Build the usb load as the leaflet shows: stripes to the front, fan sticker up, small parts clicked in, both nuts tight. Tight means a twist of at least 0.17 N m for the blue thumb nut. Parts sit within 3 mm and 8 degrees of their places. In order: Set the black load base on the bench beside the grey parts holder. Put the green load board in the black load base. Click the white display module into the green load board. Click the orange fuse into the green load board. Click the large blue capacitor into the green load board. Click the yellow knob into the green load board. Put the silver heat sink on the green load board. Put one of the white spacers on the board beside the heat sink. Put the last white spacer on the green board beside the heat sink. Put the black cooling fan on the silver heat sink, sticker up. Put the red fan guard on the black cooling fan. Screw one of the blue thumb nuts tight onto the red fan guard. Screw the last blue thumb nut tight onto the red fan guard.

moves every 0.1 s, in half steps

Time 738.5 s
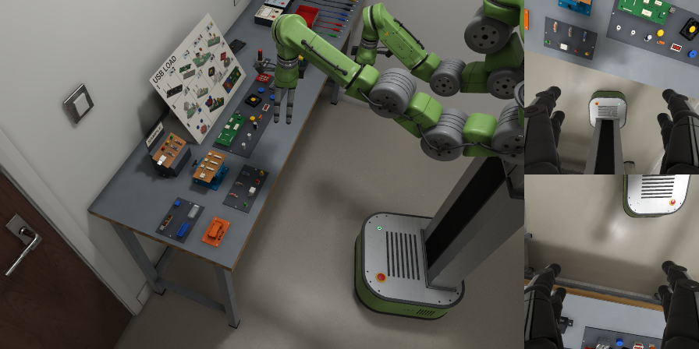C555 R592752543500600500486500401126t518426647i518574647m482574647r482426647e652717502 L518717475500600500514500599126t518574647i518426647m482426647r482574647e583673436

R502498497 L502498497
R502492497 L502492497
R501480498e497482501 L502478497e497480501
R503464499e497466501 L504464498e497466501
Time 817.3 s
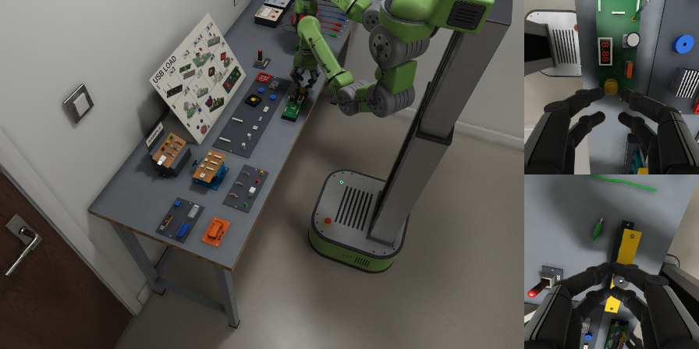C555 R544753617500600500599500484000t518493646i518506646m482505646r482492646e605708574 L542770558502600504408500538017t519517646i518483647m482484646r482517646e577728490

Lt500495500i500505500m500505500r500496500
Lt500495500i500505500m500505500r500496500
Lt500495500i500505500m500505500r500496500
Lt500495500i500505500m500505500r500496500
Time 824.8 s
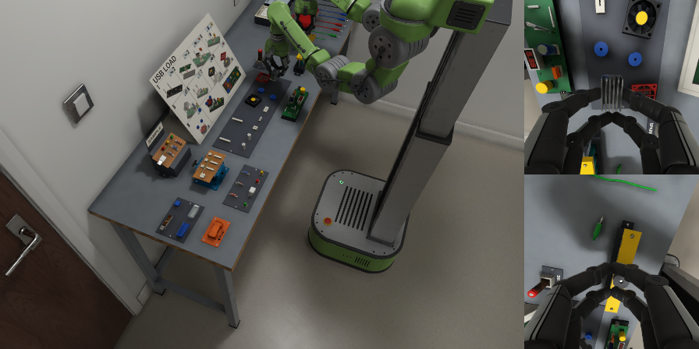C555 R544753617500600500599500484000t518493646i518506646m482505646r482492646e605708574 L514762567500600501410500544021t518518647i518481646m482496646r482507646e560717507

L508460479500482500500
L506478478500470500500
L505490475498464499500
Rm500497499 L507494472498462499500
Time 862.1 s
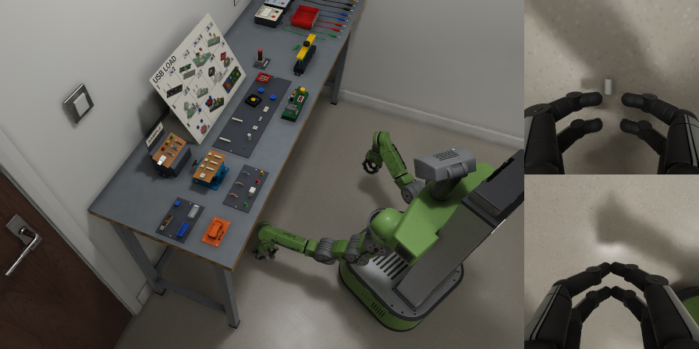C555 R648941575500600500578500437000t518493646i518506646m482505646r482492646e680897507 L503988471500600500409500458021t518518631i518481631m482481631r482519631e573915441

hold
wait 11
L499498502
hold
L500498500
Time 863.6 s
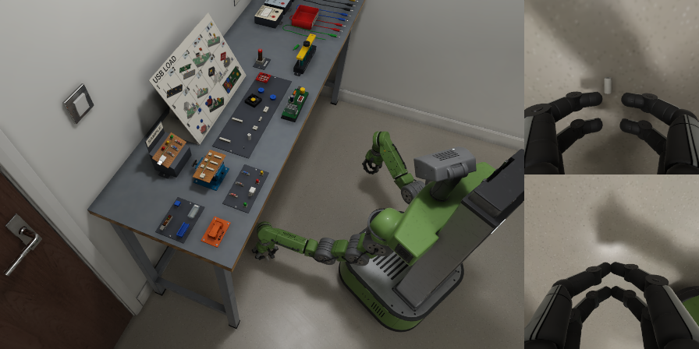C555 R648941575500600500578500437000t518493646i518506646m482505646r482492646e680897507 L502988471500600500409500458021t518518631i518481631m482481631r482519631e572915441

hold
L500500500
L501510503
L501522505
L505532507
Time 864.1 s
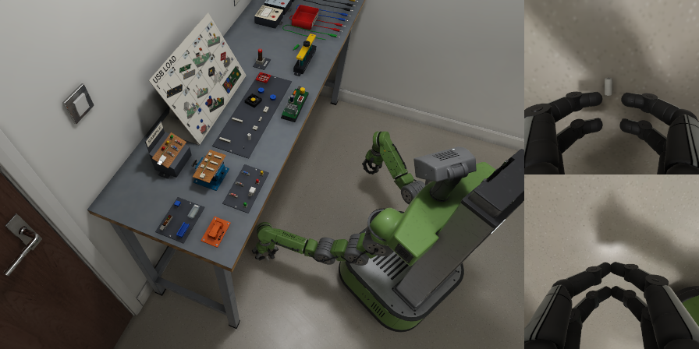C555 R648941575500600500578500437000t518493646i518506646m482505646r482492646e680897507 L502991472500600500409500458021t518518631i518481631m482481631r482519631e572915441

L504536509
L505534507
L503530506
L502522504
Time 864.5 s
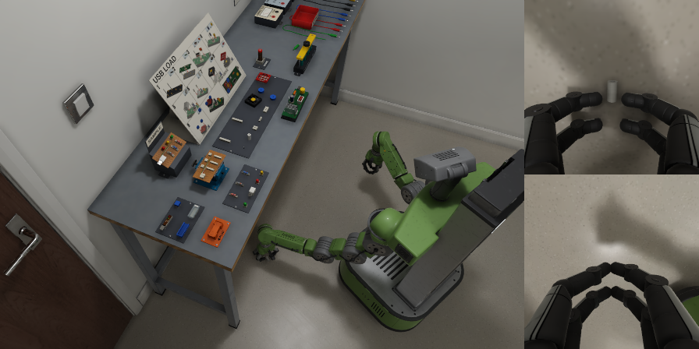C555 R648941575500600500578500437000t518493646i518506646m482505646r482492646e680897507 L503998473500600500409500458021t518518631i518481631m482481631r482519631e571915442

L501514503
L500506500
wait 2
L500500500
hold
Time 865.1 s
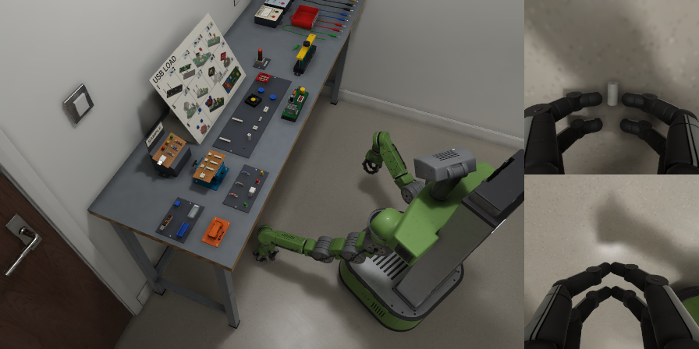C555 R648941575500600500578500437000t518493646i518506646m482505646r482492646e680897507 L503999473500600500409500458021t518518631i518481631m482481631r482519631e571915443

L500502500
L500504500
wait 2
Lt500497500i500503500m500503500r500497500
Lt500495500i500505500m500505500r500495500
hold
Lt500497500i500505500m500505500r500495500
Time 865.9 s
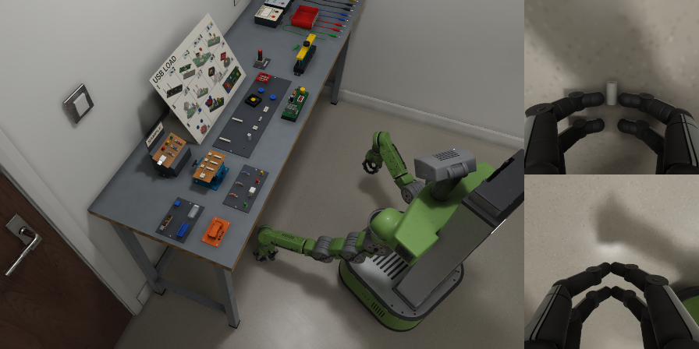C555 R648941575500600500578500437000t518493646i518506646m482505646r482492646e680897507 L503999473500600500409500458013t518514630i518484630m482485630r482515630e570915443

Lt500497500i500505500m500505500r500495500
Li500505500m500505500r500495500
Lt500497500i500505500m500505500r500495500
Lt500502500i500499500m500505500r500495500
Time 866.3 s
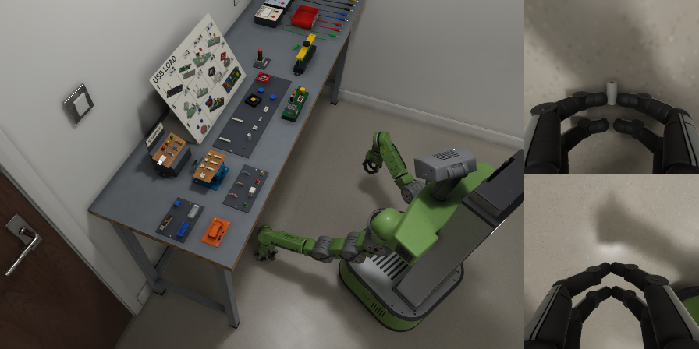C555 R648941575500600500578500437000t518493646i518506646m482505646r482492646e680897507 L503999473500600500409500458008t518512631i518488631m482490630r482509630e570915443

Li500499500m500505500r500495500
Lt500500499i500501500m500501500r500499500
Lt500497499i500505498m500502498r500498498
Lt500495498i500507497m500504497r500496497
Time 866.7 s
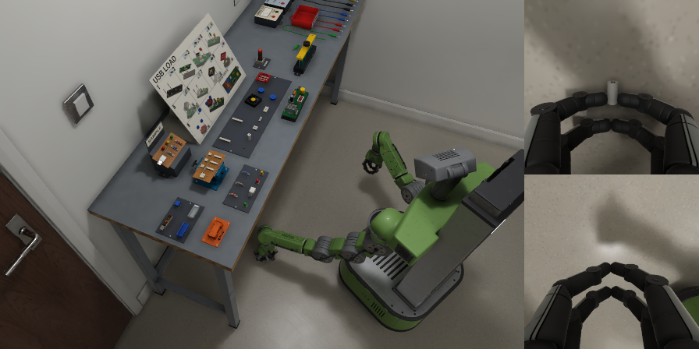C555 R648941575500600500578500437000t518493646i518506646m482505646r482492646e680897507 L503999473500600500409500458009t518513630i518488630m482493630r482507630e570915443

hold
Li500505498
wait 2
L503496499
L503492499
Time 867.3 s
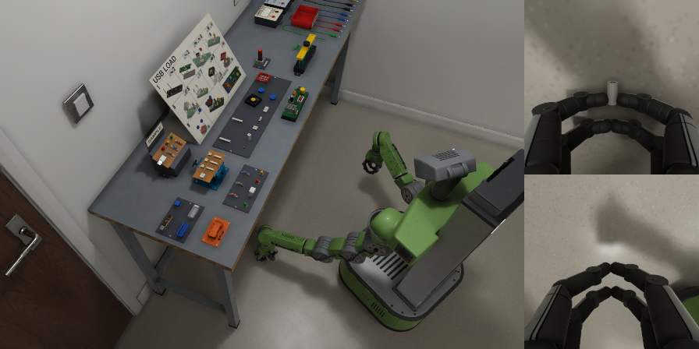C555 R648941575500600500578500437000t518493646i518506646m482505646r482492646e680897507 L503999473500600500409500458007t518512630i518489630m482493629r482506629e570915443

L501488498
L500484500
L500482500
L500484500
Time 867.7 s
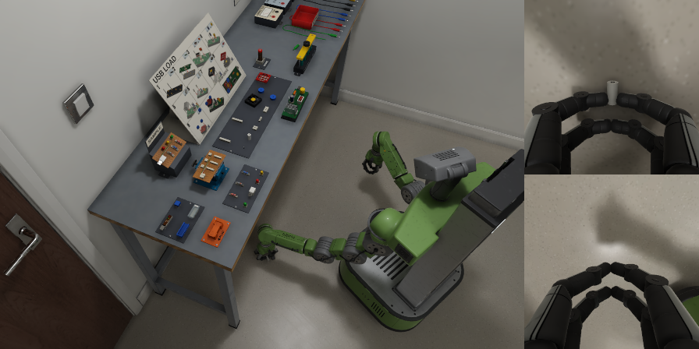C555 R648941575500600500578500437000t518493646i518506646m482505646r482492646e680897507 L503997473500600500409500458007t518512630i518489630m482493629r482506629e571915442

L501486498
L500486500
hold
hold
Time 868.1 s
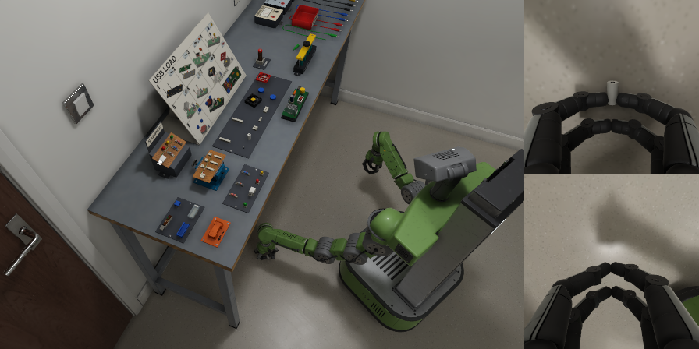C555 R648941575500600500578500437000t518493646i518506646m482505646r482492646e680897507 L503995473500600500409500458007t518512630i518489630m482493629r482506629e572916442

hold
hold
L500484500
L500466500
L504448505
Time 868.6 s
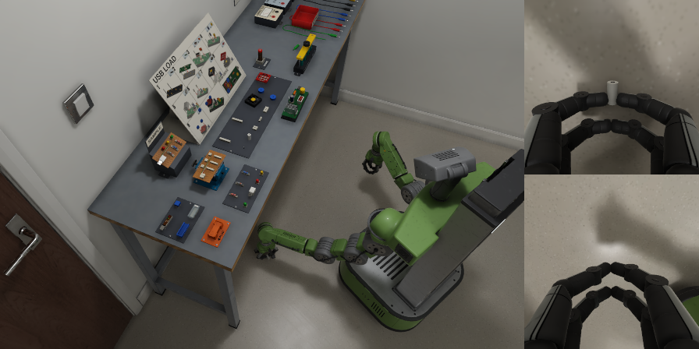C555 R648941575500600500578500437000t518493646i518506646m482505646r482492646e680897507 L503992473500600500409500458007t518512630i518489630m482493629r482506629e572916442

L513440510
L529440522500498500500
L546446532500494500500
L559456542498492499500
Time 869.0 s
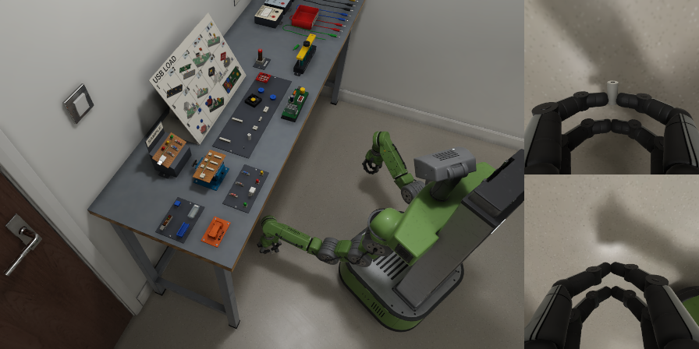C555 R648941575500600500578500437000t518493646i518506646m482505646r482492646e680897507 L509981477499600500410499456007t518512630i518489630m482493629r482506629e578917442

L566462546499492497500
L568466549501494498500
L568466549501494498500
L569468548499494497500
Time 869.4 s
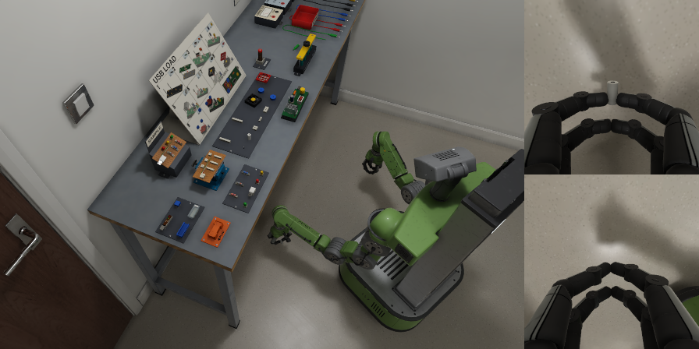C555 R648941575500600500578500437000t518493646i518506646m482505646r482492646e680897507 L522973487499600500412500452007t518512630i518489630m482493629r482506629e586918443

L569466548499494497500
L570468550500492500500
L568468549500492500500
L569468548501494498500
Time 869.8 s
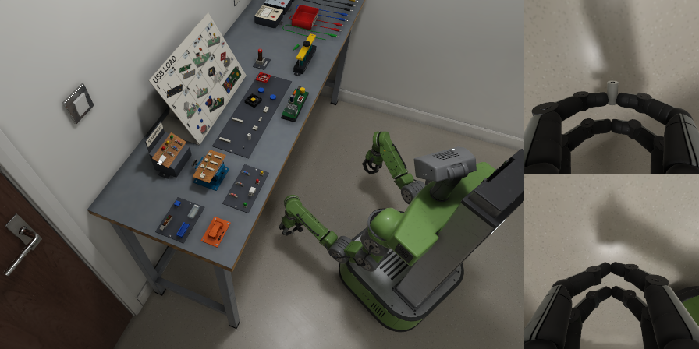C555 R648941575500600500578500437000t518493646i518506646m482505646r482492646e680897507 L537967497499600500415499447007t518512630i518489630m482493629r482506629e591918444

L569464548501494498500
L573464538501494498500
L574462525501492498500
L574462497501492498500
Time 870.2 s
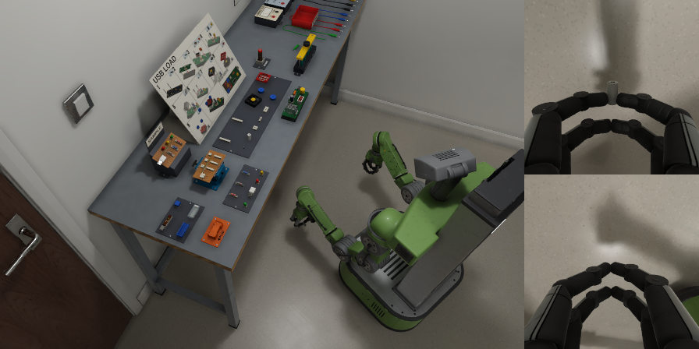C555 R648942575500600500578500437000t518493646i518506646m482505646r482492646e680897507 L551960504500600500418500443007t518512630i518489630m482493629r482506629e596917445

L571462474499492497500
L564464454498492499500
L556466445498494499500
L543474451498496499500
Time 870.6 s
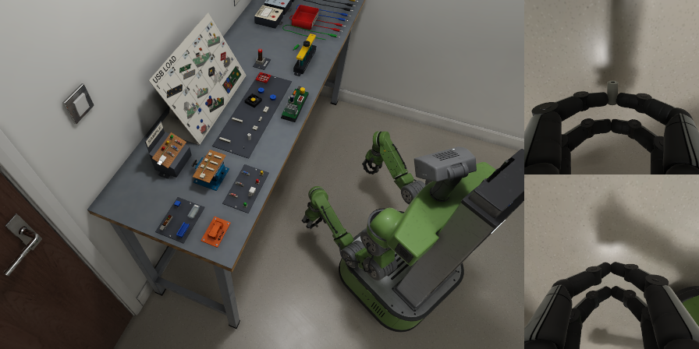C555 R648942575500600500578500437000t518493646i518506646m482505646r482492646e680897507 L563953498499600500421500439007t518512630i518489630m482493629r482506629e605916436

L527484465499496497500
L514494480
hold
hold
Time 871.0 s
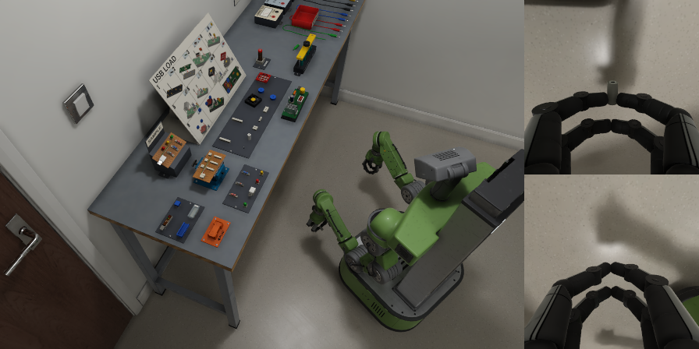C555 R648942575500600500578500437000t518493646i518506646m482505646r482492646e680897507 L569950492500600500422500437007t518512630i518489630m482493629r482506629e607915432

hold
L500498500
R501496498 L500494500
R501490498e500490500 L500490500e500492500
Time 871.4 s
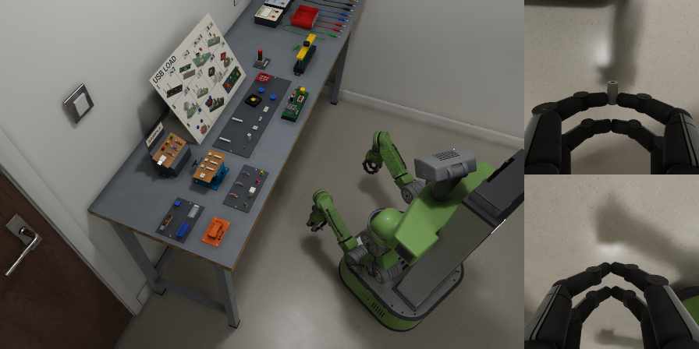C555 R648941575500600500578500437000t518493646i518506646m482505646r482492646e680897507 L569950492501600500422500437007t518512630i518489630m482493629r482506629e607914432

R500482500e500482500 L500482500e500484500
R500474500e499476502 L500476500e501476498
R500468500e500470500 L500470500e501470498
R500462500e500464500 L501464498e501466498
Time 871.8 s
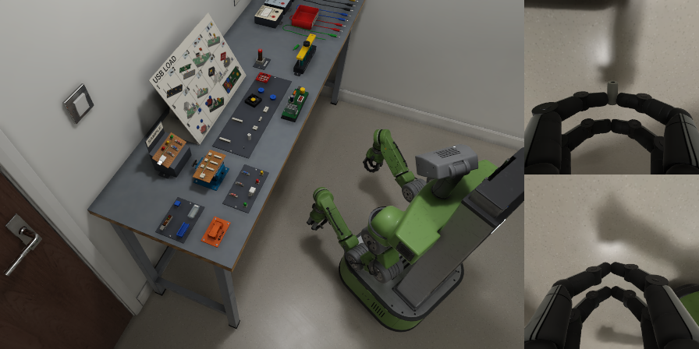C555 R648937575500600500578500437000t518493646i518506646m482505646r482492646e680892507 L569945492501600500422500437007t518512630i518489630m482493629r482506629e607909432

R500456500e500460500 L501456498e500460500
R500450500e499456502 L500450500e500454500
R501444498e499450502 L500444500e500448500
R501448498e500450500 L500448500e500450500
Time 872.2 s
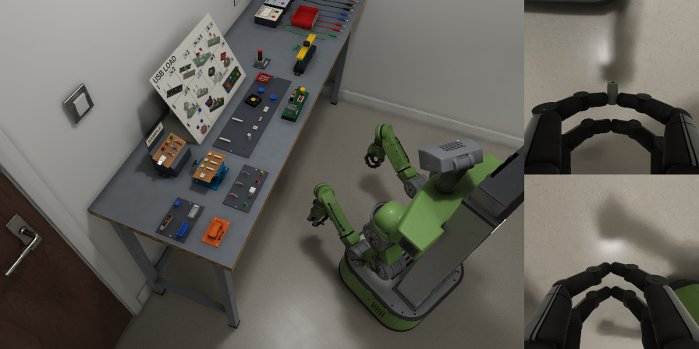C555 R648927575500600500578500437000t518493646i518506646m482505646r482492646e680883507 L569935492501600500422500437007t518512630i518489630m482493629r482506629e607900432

R500452500e500452500 L500452500e500452500
R498452499e500452500 L500454500e501454498
R498450499e500452500 L501450498e501452498
R501452498e500452500 L501452498e501454498
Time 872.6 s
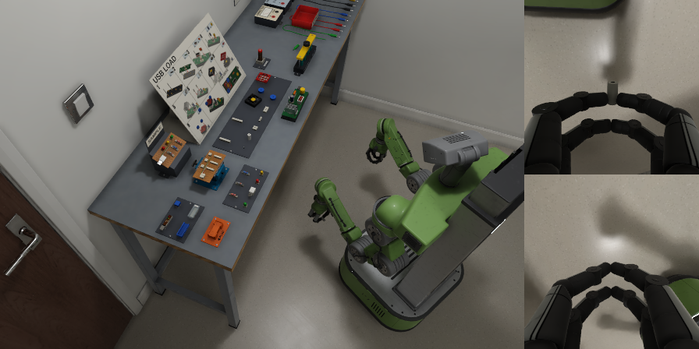C555 R648917575500600500578500437000t518493646i518506646m482505646r482492646e680873507 L569925492501600500422500437007t518512630i518489630m482493629r482506629e607890432

R500452500e500454500 L500452500e500454500
R500452500e500454500 L498454499e500454500
R500452500e500454500 L500452500e500454500
R501452498e500454500 L501452498e500454500
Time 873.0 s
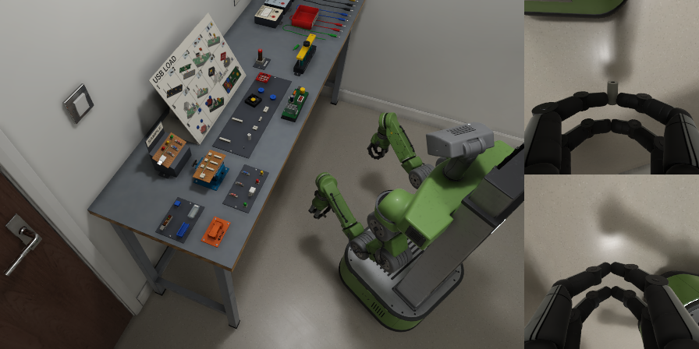C555 R648907575500600500578500437000t518493646i518506646m482505646r482492646e680863507 L569916492501600500422500437007t518512630i518489630m482493629r482506629e607881432

R501454498e500454500 L500454500e500456500
R500452500e500454500 L500452500e500454500
R500454500e500454500 L500454500e501454498
R500452500e500454500 L501452498e501454498
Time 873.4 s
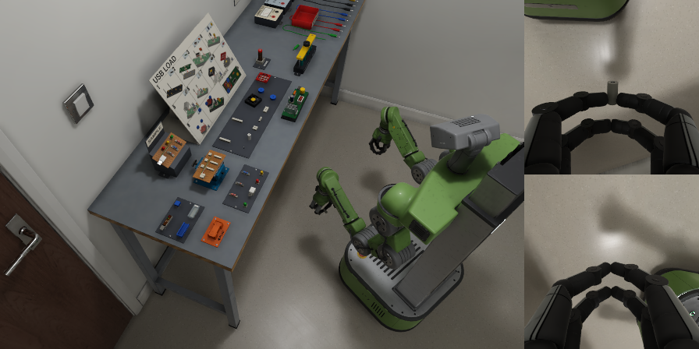C555 R648898575500600500578500437000t518493646i518506646m482505646r482492646e680854507 L569906492501600500422500437007t518512630i518489630m482493629r482506629e607871432

R501454498e500456500 L501456498e501456498
R501454498e500456500 L500456500e500456500
R501454498e500454500 L500454500e500454500
R500450500e499452502 L500450500e500452500
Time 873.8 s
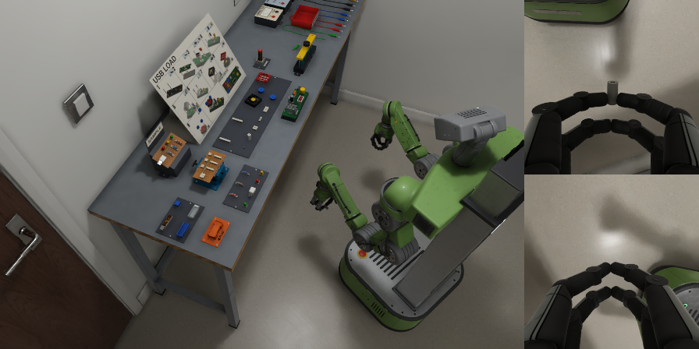C555 R648889575500600500578500437000t518493646i518506646m482505646r482492646e680844507 L569897492501600500422500437007t518512630i518489630m482493629r482506629e607862432

R500452500e499454502 L501452498e500454500
R500456500e500456500 L501456498e501458498
R501456498e500456500 L501454498e500456500
R501454498e500456500 L500454500e500456500
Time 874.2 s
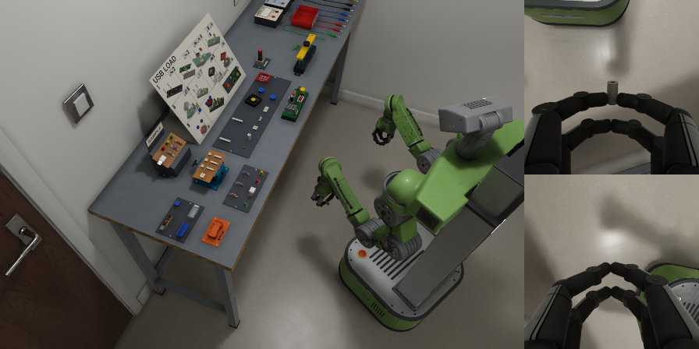C555 R648879575500600500578500437000t518493646i518506646m482505646r482492646e680835507 L569888492501600500422500437007t518512630i518489630m482493629r482506629e607852432

R501454498e500456500 L500454500e500456500
R500456500e500456500 L500456500e500458500
R500454500e499456502 L501454498e500456500
R501454498e500456500 L499456497e500456500
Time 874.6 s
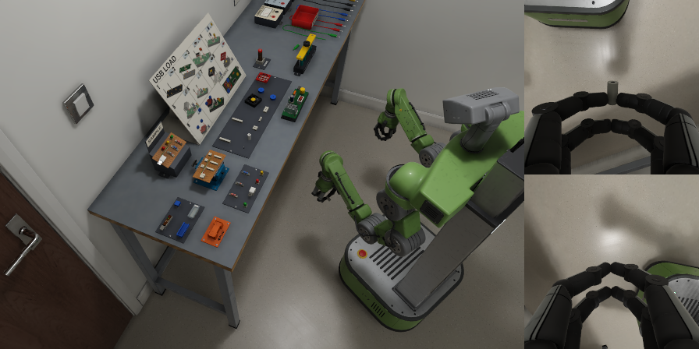C555 R648870575500600500578500437000t518493646i518506646m482505646r482492646e680826507 L569879492501600500422500437007t518512630i518489630m482493629r482506629e607843432

R501454498e500456500 L498456499e500456500
R501456498e500456500 L500456500e500458500
R500458500e499458502 L501456498e500460500
R500460500e499460502 L501458498e501460498
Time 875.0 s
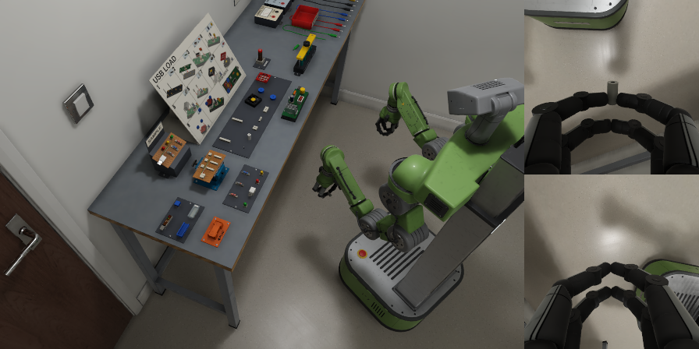C555 R648861575500600500578500437000t518493646i518506646m482505646r482492646e680817507 L569870492501600500422500437007t518512630i518489630m482493629r482506629e607835432

R501458498e500460500 L501458498e500460500
R501456498e500460500 L500458500e500460500
R501458498e500460500 L500460500e500460500
R500460500e499460502 L500460500e500460500
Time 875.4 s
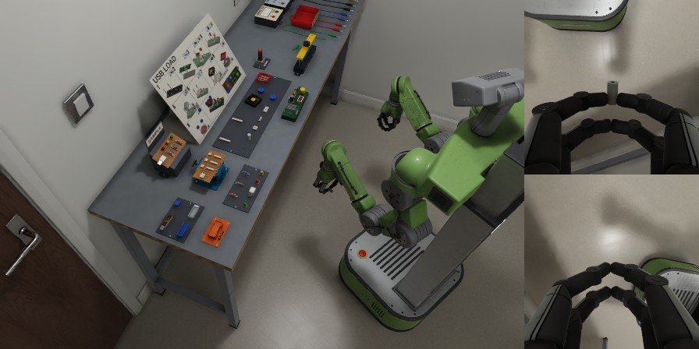C555 R648854575500600500578500437000t518493646i518506646m482505646r482492646e680809507 L569862492501600500422500437007t518512630i518489630m482493629r482506629e607826432

R499460497e500460500 L501460498e500460500
R501458498e500460500 L501458498e500462500
R501462498e500462500 L501462498e500464500
R500468500e500466500 L500468500e500468500
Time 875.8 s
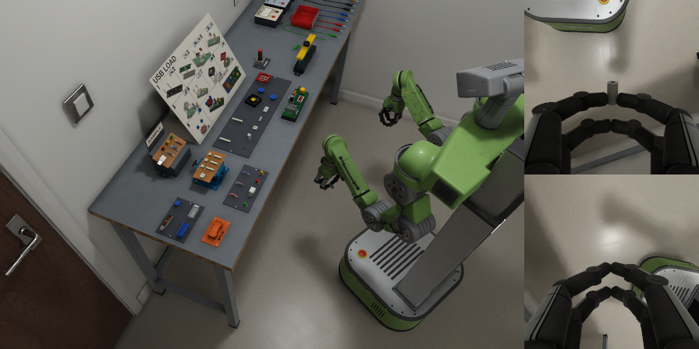C555 R648845575500600500578500437000t518493646i518506646m482505646r482492646e680801507 L569853492501600500422500437007t518512630i518489630m482493629r482506629e607818432

R501476498e498472499 L500476500e503474499
R501482498e498480499 L501484498e503482499
Re498490499 L501490498e503490499
hold
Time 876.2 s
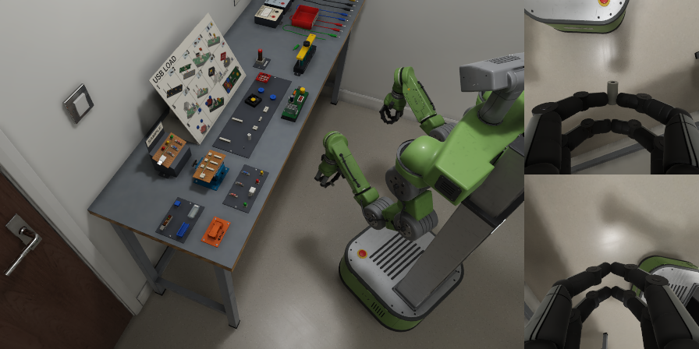C555 R648842575500600500578500437000t518493646i518506646m482505646r482492646e680797507 L569850492501600500422500437007t518512630i518489630m482493629r482506629e607814432

hold
hold
R500496500 L501496498
R501490498e499492502 L501492498e500494500
R501482498e500484500 L500484500e500486500
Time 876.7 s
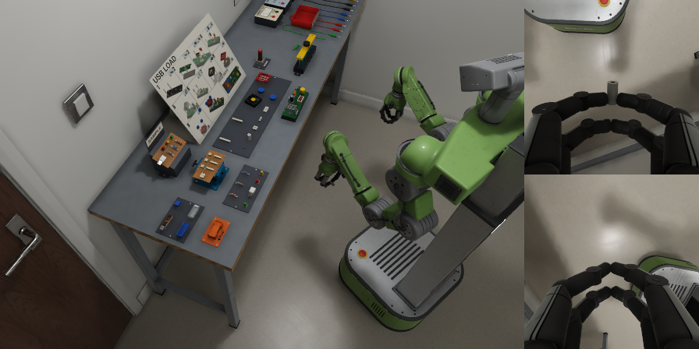C555 R648841575500600500578500437000t518493646i518506646m482505646r482492646e680796507 L569849492501600500422500437007t518512630i518489630m482493629r482506629e607814432

R501476498e500476500 L500476500e500478500
R500470500e499470502 L500468500e500470500
R500462500e499464502 L501462498e500464500
R501454498e499458502 L501456498e500458500
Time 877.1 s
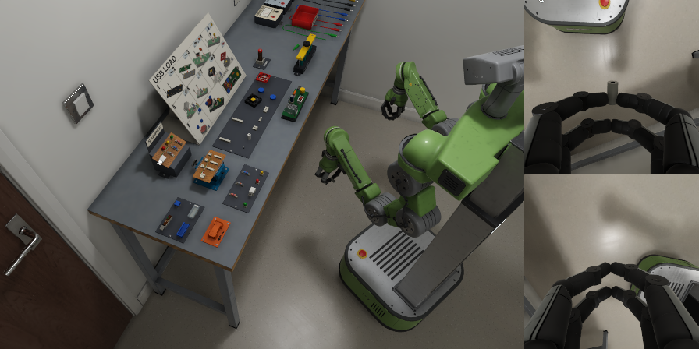C555 R648834575500600500578500437000t518493646i518506646m482505646r482492646e680790507 L569843492501600500422500437007t518512630i518489630m482493629r482506629e607808432

R501448498e500454500 L501448498e500452500
R501442498e499448502 L500442500e499446502
R499444497e499448502 L500446500e500448500
R499450497e499450502 L501450498e500452500
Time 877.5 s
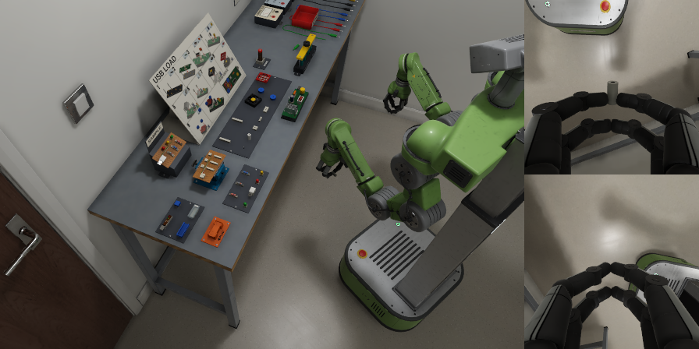C555 R648823575500600500578500437000t518493646i518506646m482505646r482492646e680780507 L569832492500600500422500437007t518512630i518489630m482493629r482506629e607798432

R501452498e499452502 L501452498e500452500
R500452500e499452502 L501452498e500452500
R500448500e499452502 L501450498e500452500
R501450498e499452502 L501450498e500452500
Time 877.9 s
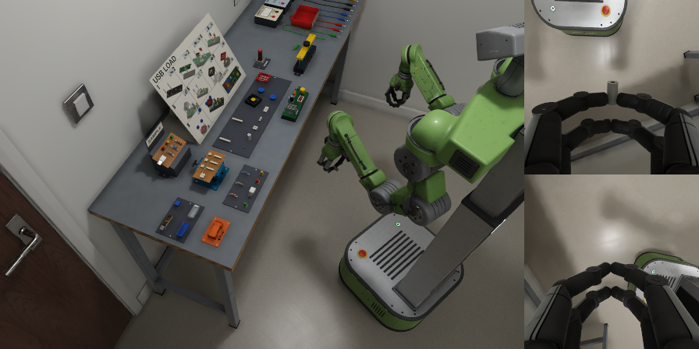C555 R648813575500600500578500437000t518493646i518506646m482505646r482492646e680770507 L569822492501600500422500437007t518512630i518489630m482493629r482506629e607788432

R501450498e500452500 L500450500e500452500
R501452498e500452500 L499450497e500452500
R501450498e499452502 L501450498e500452500
R501452498e500454500 L501452498e500454500
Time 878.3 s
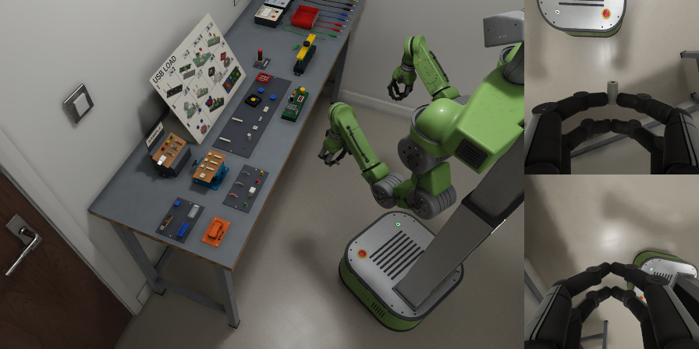C555 R648803575500600500578500437000t518493646i518506646m482505646r482492646e680760507 L569812492501600500422500437007t518512630i518489630m482493629r482506629e607778432

R501456498e500456500 L500456500e500458500
R501458498e500458500 L500458500e500458500
R501454498e499456502 L501454498e500456500
R501452498e499456502 L501454498e500456500
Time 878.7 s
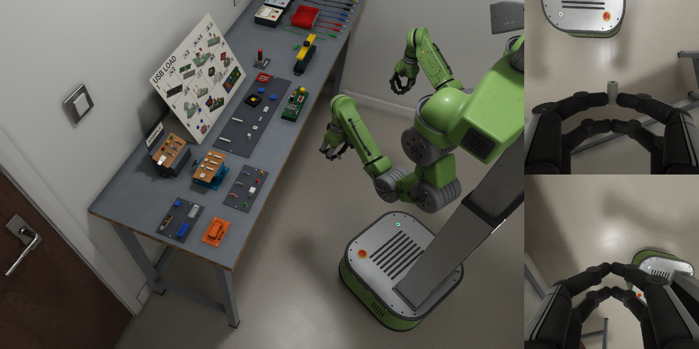C555 R648794575500600500578500437000t518493646i518506646m482505646r482492646e680752507 L569803492501600500422500437007t518512630i518489630m482493629r482506629e607769432

R501454498e499456502 L501456498e500458500
R501458498e499458502 L499458497e500458500
R501456498e499456502 L499454497e500456500
R500454500e499456502 L501456498e500456500
